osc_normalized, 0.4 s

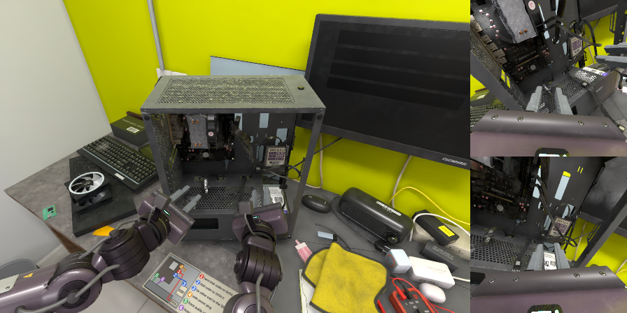R 545 -65 243, 98 -13 -14, -6 -91 42, 22. L 539 113 245, 89 -38 -25, -46 -79 -41, 26. Base. Head 0 38. Camera 141 2 680, 79 0 -61, 0 -100 0

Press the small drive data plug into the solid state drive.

[0.041, -0.048, -0.001, -0.146, 0.004, -0.006, 0.61, 0.020, -0.036, -0.005, 0.068, -0.027, -0.028, 0.52, 0.000, 0.000, 0.000, 0.000, 0.000]
